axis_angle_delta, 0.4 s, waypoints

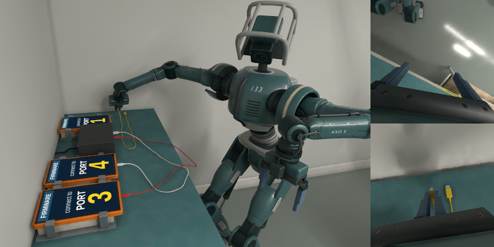R 381 -752 50, -14 -61 -78, -97 23 0, 11. L 362 391 162, 0 0 -100, 0 100 0, 110. Base. Camera 974 749 666, -54 -73 -41, -81 58 4

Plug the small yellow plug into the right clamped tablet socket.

right position: 0.7 5.1 1.5; rotation: -0.01 -0.01 1.00 24.9; gripper: 0.0
left position: 0.0 0.0 0.0
base: 0.0 0.0 0.0
